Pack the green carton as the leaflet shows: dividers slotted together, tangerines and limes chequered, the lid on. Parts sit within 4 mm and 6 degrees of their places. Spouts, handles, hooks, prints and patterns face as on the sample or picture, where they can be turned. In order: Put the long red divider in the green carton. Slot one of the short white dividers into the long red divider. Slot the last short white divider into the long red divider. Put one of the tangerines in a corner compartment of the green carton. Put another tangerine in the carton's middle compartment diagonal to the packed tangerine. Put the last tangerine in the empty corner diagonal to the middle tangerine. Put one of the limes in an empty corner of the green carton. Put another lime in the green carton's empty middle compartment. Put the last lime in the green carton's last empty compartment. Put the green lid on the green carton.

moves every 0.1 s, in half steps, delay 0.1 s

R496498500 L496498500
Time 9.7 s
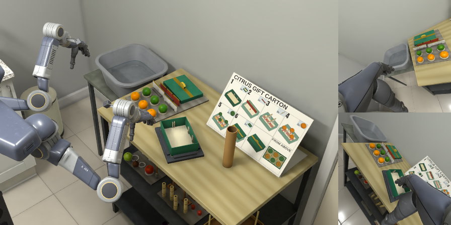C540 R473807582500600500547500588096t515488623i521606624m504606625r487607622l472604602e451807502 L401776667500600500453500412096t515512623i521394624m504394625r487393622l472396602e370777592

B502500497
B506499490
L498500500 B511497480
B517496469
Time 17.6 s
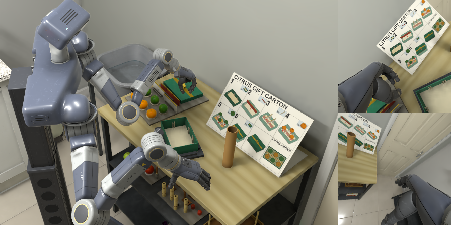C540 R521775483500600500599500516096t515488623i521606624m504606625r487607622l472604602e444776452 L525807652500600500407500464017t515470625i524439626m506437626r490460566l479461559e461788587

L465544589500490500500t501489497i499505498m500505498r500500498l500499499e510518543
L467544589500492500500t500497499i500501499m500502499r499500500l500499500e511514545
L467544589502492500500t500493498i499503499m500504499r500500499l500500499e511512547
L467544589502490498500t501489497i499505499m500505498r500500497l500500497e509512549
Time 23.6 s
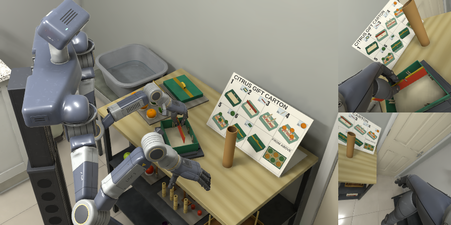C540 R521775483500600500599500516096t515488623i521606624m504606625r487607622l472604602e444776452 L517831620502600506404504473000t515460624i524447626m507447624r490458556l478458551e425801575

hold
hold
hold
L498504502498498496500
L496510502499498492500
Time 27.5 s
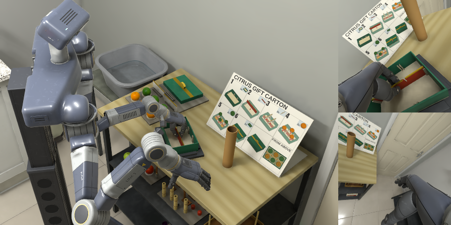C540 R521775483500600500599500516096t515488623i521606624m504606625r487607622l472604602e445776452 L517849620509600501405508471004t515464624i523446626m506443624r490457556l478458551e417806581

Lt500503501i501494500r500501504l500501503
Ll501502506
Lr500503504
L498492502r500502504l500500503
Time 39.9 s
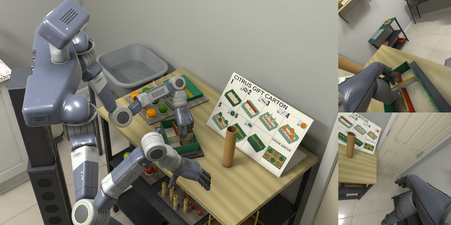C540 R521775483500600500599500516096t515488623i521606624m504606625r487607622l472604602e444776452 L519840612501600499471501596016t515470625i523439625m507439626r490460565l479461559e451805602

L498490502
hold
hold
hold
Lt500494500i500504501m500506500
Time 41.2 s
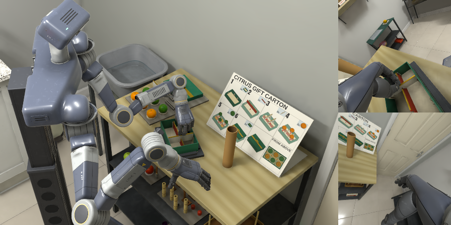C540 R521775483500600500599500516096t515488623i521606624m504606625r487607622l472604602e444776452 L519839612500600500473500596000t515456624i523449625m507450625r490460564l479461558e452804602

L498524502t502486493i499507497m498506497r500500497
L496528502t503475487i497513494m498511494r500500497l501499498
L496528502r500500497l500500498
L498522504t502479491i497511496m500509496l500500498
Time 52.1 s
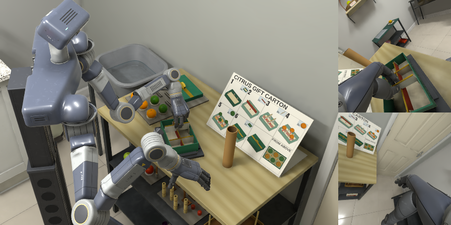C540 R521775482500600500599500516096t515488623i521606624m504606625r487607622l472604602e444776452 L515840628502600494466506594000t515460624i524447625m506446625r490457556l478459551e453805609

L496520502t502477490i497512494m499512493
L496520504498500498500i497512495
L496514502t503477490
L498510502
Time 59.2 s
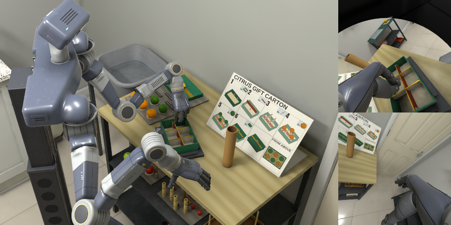C540 R521775483500600500599500516096t515488623i521606624m504606625r487607622l472604602e444776452 L515831628500600500472500596000t514459624i524451625m506449625r490459562l479461556e454805611

Lt497542501i494449499m499511459r500500502l500500502
Lt500543498i492458496m500502460
Lt502532496i495477496m501496477r500500502
Lt502517496i496487496m501497492r500500502l500500502
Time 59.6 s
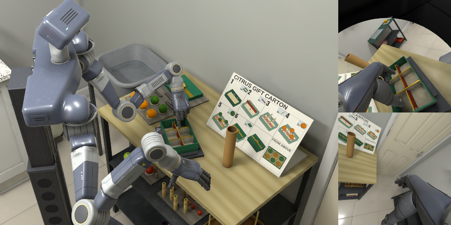C540 R521775483500600500599500516096t515488623i521606624m504606625r487607622l472604602e444776452 L515831628500600500472500596056t513501626i518402627m505460581r490459564l479461558e454805611

Lt501507498i497495498m501498497
Lm501498497
Lt501501500
L489500511500492500500t501486502i500508502
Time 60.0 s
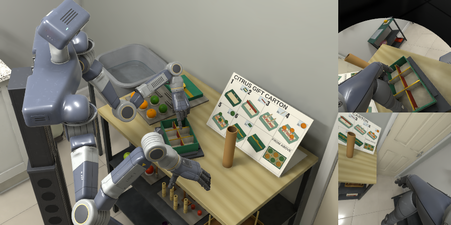C540 R521775483500600500599500516096t515488623i521606624m504606625r487607622l472604602e444776452 L515831628500600500472500596072t514513623i515395624m506457575r490459566l479461559e454805611

L475500526500478500500t501483502i500511502
L468502535500470500500t500487501i500514501
L466502539502466500500t500491500i500512500
L466502539502466500500t500490499i500510499
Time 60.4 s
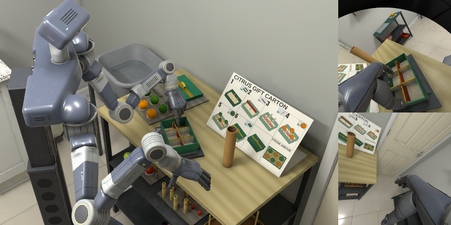C540 R521775483500600500599500516096t515488623i521606624m504606625r487607622l472604602e444776452 L510832633500600501455499589050t515497625i515408626m506456574r490459566l479461560e451807611

L466502539502466500500t500488500i500511500
L466504539500466502500t500499500i500503500
L466504539500466502500t500491500i500510500m500500499r500500499l500500499
L468502539502466502500t500499500i500503500m499500500r500501500l501500500
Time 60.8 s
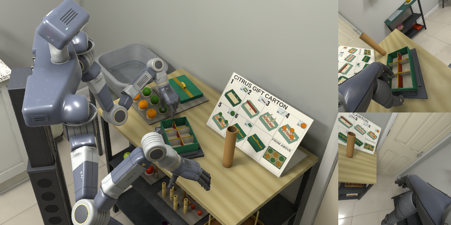C540 R521775482500600500599500516096t515488623i521606624m504606625r487607622l472604602e444776452 L502833642499600501433498574036t515488625i515418625m506456574r490459566l479461560e444811611

L466502539502466502500t500498500i500505500
L466502539502466500500t500500499i500503500m500500501r500500501e476508496
L466504537502466500500t500486498i501515498m501500498r500500499l500500499
L468504539500466502500t500498500i499500500m501500500r500500501l499500500
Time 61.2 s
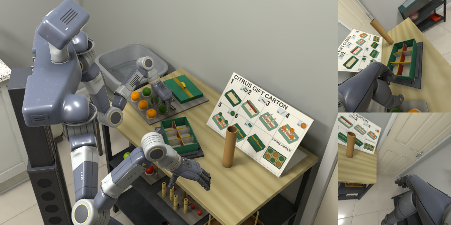C540 R521775483500600500599500516096t515488623i521606624m504606625r487607622l472604602e444776452 L495833650497600502416497554029t515485624i515425625m506456574r490460566l479461559e438813611

L468502539500466502500t500500501i500497500
L466502539502466502500t500505501r500500501l500500501
L466504539502466502500i500497500
L468510537500466502500
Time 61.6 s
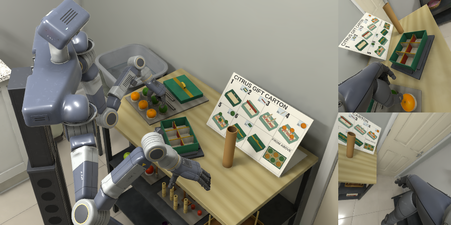C540 R521775483500600500599500516096t515488623i521606624m504606625r487607622l472604602e444776452 L488834659495600502405495530027t515482625i515425625m507456574r490460566l478461560e432815612

L470518533500466502500
L477528526500468502500e450510501
L487540513500470502500e424512512
L493534505500478500500e423510522
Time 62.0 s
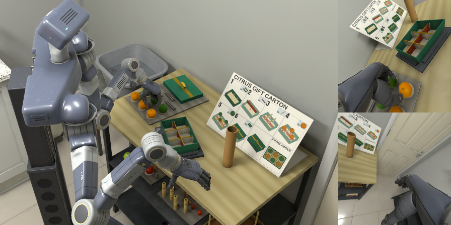C540 R521775483500600500599500516096t515488623i521606624m504606625r487607622l472604602e444776452 L483839665493600500400493505027t515482625i515424625m507456574r490460566l479461560e424817612

L496514504e460504516
Le491500505
L500500502
hold
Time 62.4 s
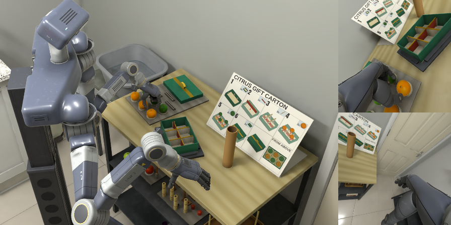C540 R521775483500600500599500516096t515488623i521606624m504606625r487607622l472604602e444776452 L483842665494600499400494498027t515482625i515424625m507456574r490460566l479461560e413818615

L498500500
hold
hold
L496516502
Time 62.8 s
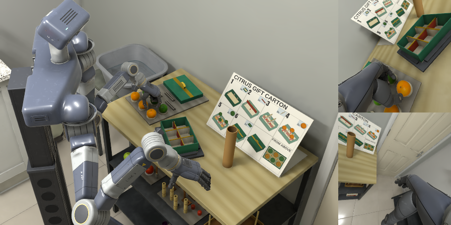C540 R521775483500600500599500516096t515488623i521606624m504606625r487607622l472604602e444776452 L483842665494600499400493498027t515482625i515424625m507456574r490460566l479461560e414818615

L496532500e438500540
L498532500500500500500
L498524502
L498514500
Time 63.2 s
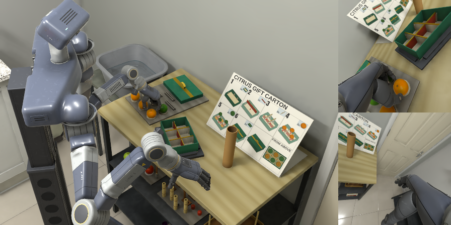C540 R521775483500600500599500516096t515488623i521606624m504606625r487607622l472604602e444776452 L483848665493600500400493498027t515482625i515424625m507456574r490460566l479461560e405818621

hold
hold
hold
Lt500495500i500504500
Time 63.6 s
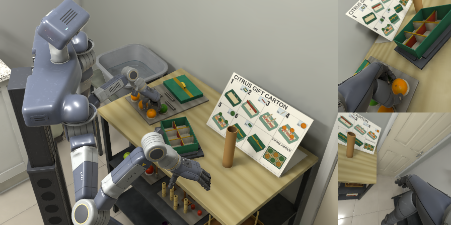C540 R521775483500600500599500516096t515488623i521606624m504606625r487607622l472604602e445776452 L483849665493600500400493498027t515482625i515424625m507456574r490460566l479461560e402818622

Lt500494500i500510500
Lt500494500
Lt500496499i500502499
Lt500491498i501505498m500500499r500500498l500500498
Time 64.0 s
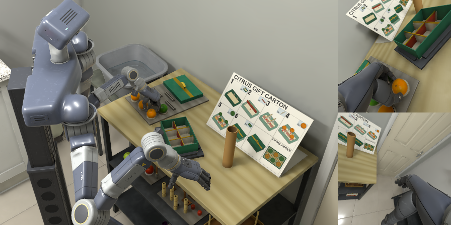C540 R521775483500600500599500516096t515488623i521606624m504606625r487607622l472604602e444776452 L483849665493600500400493498023t515480625i515428626m507456574r490460566l479461560e402818622

Lm500500497r500500497
Lt500491498i501508499l501500497
Lt500492499m500500497r500500497
Lm500500497r500499498l500499498
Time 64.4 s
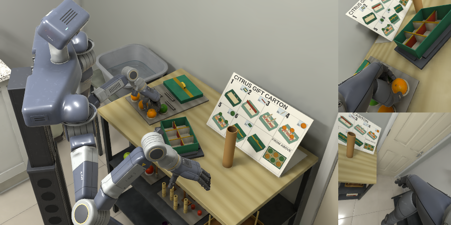C540 R521775483500600500599500516096t515488623i521606624m504606625r487607622l472604602e444776452 L483849665493600500400493498022t515478624i515427625m507456572r490460564l479461558e402818622

L498496502r500499498
L498492502
L498490500
L498492500t501493499i501507499
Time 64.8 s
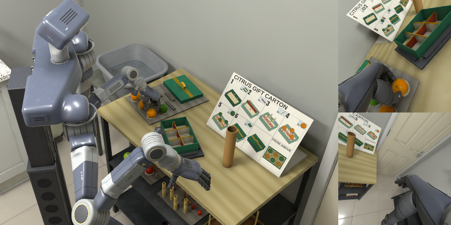C540 R521775483500600500599500516096t515488623i521606624m504606625r487607622l472604602e444776452 L483848665493600500400493498018t515476624i515430625m507456569r490459562l478460556e403818622

Lt501494499
Lt500494499i500505499
Lt500495499
hold
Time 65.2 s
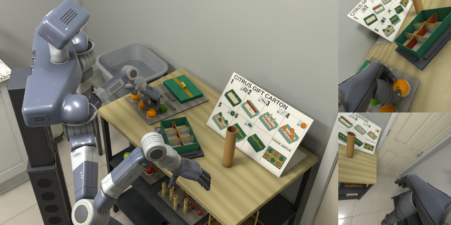C540 R521775483500600500599500516096t515488623i521606624m504606625r487607622l472604602e444776452 L483847665493600500400493498011t515471624i516434625m507456569r490459561l478460556e405818621

L498494502i500504499
L498468502t500496499
L498438498i500504500l501500499
L508422483500510500500t500496500i500504500m500500499r500499499
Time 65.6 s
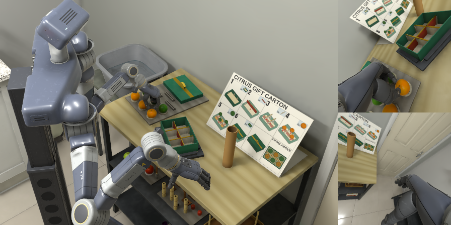C540 R521775483500600500599500516096t515488623i521606624m504606625r487607622l472604602e444776452 L483842665494600499400494498005t515467623i515437624m507456568r490459561l478460556e409818618

L519420470500522502500t500503502i500497502m499500506r500501505l500501504
L535442449502530502500t500501502i500500502
L548474428502534500500t500499501i500501501l500501504
L552492419500534500500t500496500i500505500
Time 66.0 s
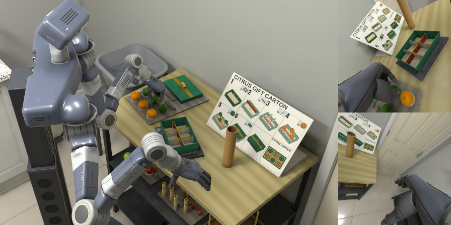C540 R522776482500600500599500516096t515488623i521606624m504606625r487607622l472604602e444776452 L489828656493600502401493515006t515468624i516437626m506457574r490460566l478461559e431815610

L552500419498532500500t500495500i501506500e518490480
L540502440498524500500t500496500i501505500
L519500474500512500500t500496500i501506500
Lt499496500i500506500
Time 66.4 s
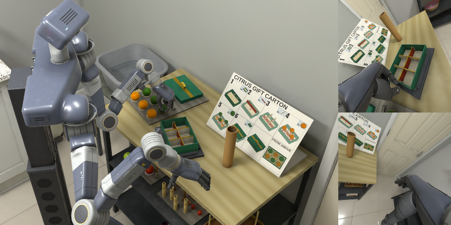C540 R521775482500600500599500516096t515488623i521606624m504606625r487607622l472604602e444776452 L499828641493600503407493536000t515462624i517443626m506457574r490460566l479461560e434814606

L496500504t499496500i500505499
Lt500498500
Lt501493497i502509497m500500499r500499499l500500499
Lt501495498i501506498m500500497r500500497l501500497
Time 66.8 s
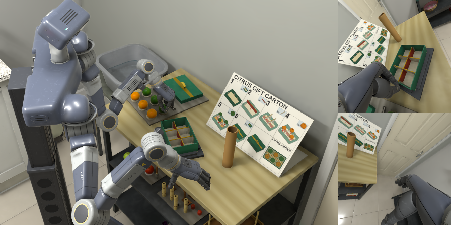C540 R521775483500600500599500516096t515488623i521606624m504606625r487607622l472604602e444776452 L499828641493600503407493536000t515460625i516447626m506456574r490460566l479461560e434814606

L493502509500496500500t500497499i500504499r500500498l501500498
L474508536500488500500t500506501i499494501m500500499
L456516562498478498500t500519501i498480501m500500502r500500501l500500501
L444520579498472496500t500527500i499473500r500500502l500500502
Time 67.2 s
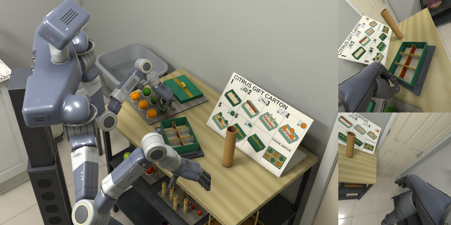C540 R521776482500600500599500516096t515488623i521606624m504606625r487607622l472604602e444776452 L496829646493600503405493530000t515462625i516446626m506456572r490460564l479461558e432814607

L441524582500470496500t500521499i499477499
L448536573500470498500e458510514
L460548554498472498500
L479556530500478498500
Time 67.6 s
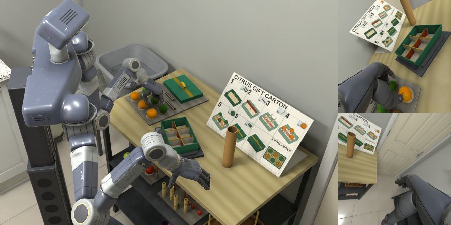C540 R521775483500600500599500516096t515488623i521606624m504606625r487607622l472604602e444776452 L485836662495600500400495507032t515486624i515420625m506456574r491460566l479461559e424817612

L491550513500484498500e383504564
L496528504e433498541
L496510500500498500500e481498512
L500500498e498498502
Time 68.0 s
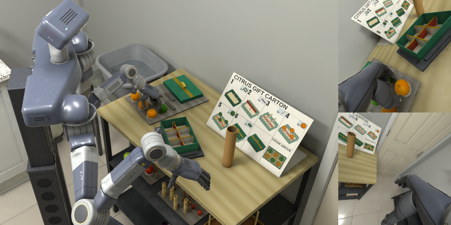C540 R521775483500600500599500516096t515488623i521606624m504606625r487607622l472604602e444776452 L483845665496600500400496497034t515486624i515420625m506456574r491460566l479461559e404818621

hold
L498504500
L498520502
L498530502
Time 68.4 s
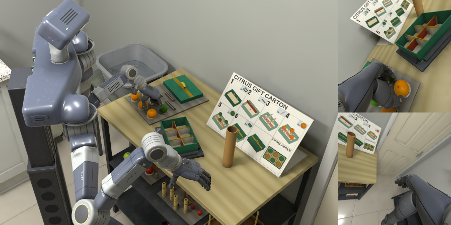C540 R521776482500600500599500516096t515488623i521606624m504606625r487607622l472604602e445776452 L483846665496600500400496498034t515486624i515420625m506456574r491460566l479461559e403818622

L500528502
L500522502
L500512500
hold
